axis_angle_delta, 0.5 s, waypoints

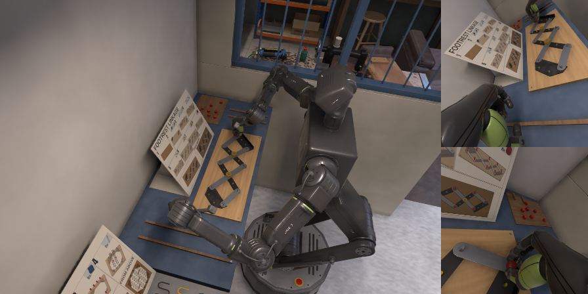R 390 -255 838, 0 -1 -100, 74 -67 1, 8, tips 16 34 124, 23 56 125, 6 58 125, -10 43 56, -22 42 51. L 490 339 920, -1 0 -100, -38 93 0, 18, tips 17 -24 106, 17 -70 108, 6 -43 74, -10 -40 66, -21 -39 60. Base. Camera 270 936 1950, 12 -69 -71, -98 -21 4

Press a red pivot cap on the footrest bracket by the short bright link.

right position: 0.0 0.0 0.4; rotation: 0.69 -0.65 0.32 0.1; gripper: 0.0; thumb: 0.0 -0.1 0.0; index: 0.0 0.1 0.0; middle: 0.0 0.1 0.0; ring: 0.0 0.0 0.0; little: 0.0 0.0 0.0
left position: 0.0 0.0 0.0; gripper: 1.8; thumb: 0.0 0.1 0.0; index: 0.0 -0.1 0.0; middle: 0.0 0.0 0.0; ring: 0.0 0.0 0.0; little: 0.0 0.0 0.0
base: 0.0 0.0 0.0
